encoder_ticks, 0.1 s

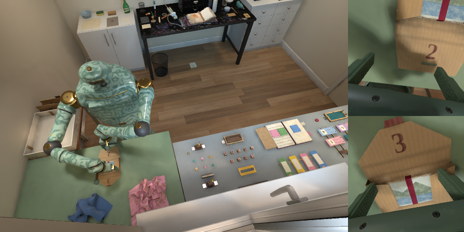R joints 84 28 -85 92 116 -108 -81, 498 -117 31, -12 1 -99, -2 -100 -1, 110. L joints 101 -5 -107 108 106 -94 140, 338 -71 45, 13 3 -99, -8 -100 -4, 110. Torso joints 247. Base. Camera 918 304 1203, -54 7 -84, 20 98 -4
3009,2371,1076,3098,3364,816,1131,110,3201,1987,829,3282,3259,974,3636,110,247,0,0,2048

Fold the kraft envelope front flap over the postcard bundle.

3007,2370,1074,3095,3359,816,1132,110,3159,1976,836,3251,3304,985,3582,110,246,0,0,2048
